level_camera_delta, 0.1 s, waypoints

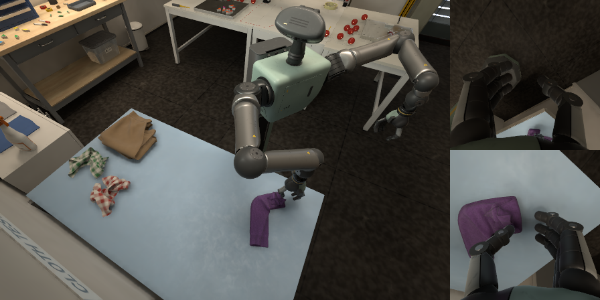R 313 957 451, -4 100 -1, 99 4 12, 34, tips 0 -27 145, 23 25 147, 0 25 147, -23 25 147. L 831 830 732, 0 100 0, 27 0 -96, 43, tips 0 31 145, 23 -30 146, 0 -30 147, -23 -30 147. Base. Camera 1824, 0 80 60, 100 0 0

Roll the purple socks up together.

R492510498498497513498t500503500i500499500m500499500r500499500 L501500500500500500501t500501499i500500500m500500499r500500499 B500500500
